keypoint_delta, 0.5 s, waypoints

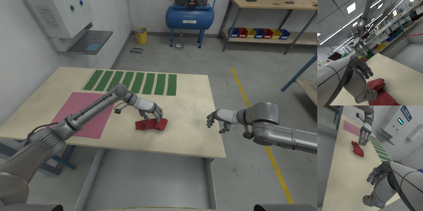R 286 582 333, -1 100 0, -72 0 70, 40, tips 14 22 135, 25 79 135, 7 78 135, -11 79 131. L -30 608 402, 31 95 -7, -93 32 21, 42, tips 14 -22 134, 24 -80 136, 7 -80 135, -11 -80 131. Base. Head 0 50. Camera 1506, 0 77 64, 100 0 0

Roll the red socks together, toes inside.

R501500500496500504502500497t500500500i500500500m500500500r500500500 L590489480399485526405537523t500500499i500500500m500499500r500500500 B500500500
